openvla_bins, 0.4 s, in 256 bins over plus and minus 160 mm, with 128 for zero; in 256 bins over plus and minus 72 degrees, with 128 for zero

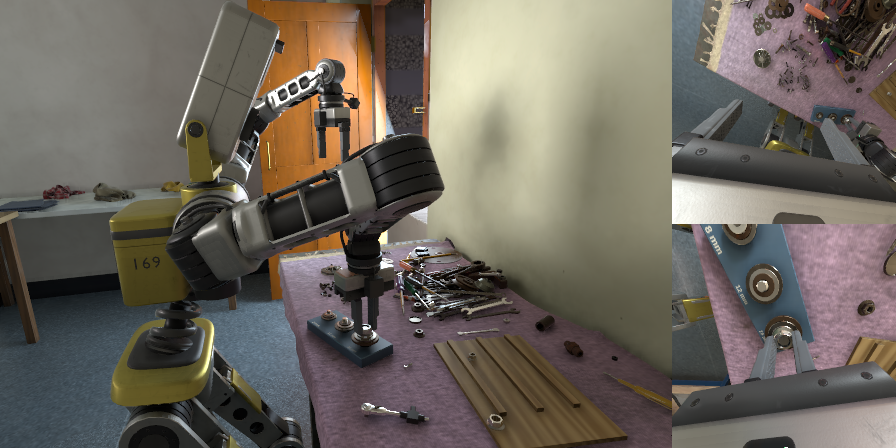R 59 203 832, 4 97 25, 88 -15 45, 23. L -8 -184 1100, 3 97 25, 50 20 -84, 110. Base. Camera 472, -4 -97 -25

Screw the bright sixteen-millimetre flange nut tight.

128 127 128 128 128 128 79 128 128 128 128 128 128 255 128 128 128
